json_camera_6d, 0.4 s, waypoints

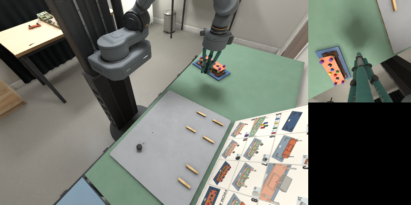R 272 -169 726, 4 63 78, -43 72 -55, 19. Base. Camera 572, -5 -62 -78
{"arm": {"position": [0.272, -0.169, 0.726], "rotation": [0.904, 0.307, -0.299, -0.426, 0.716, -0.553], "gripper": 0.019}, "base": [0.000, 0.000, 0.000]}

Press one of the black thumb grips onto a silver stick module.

{"arm": {"position": [0.341, -0.224, 0.757], "rotation": [0.904, 0.302, -0.303, -0.424, 0.722, -0.547], "gripper": 0.013}, "base": [0.000, 0.000, 0.000]}
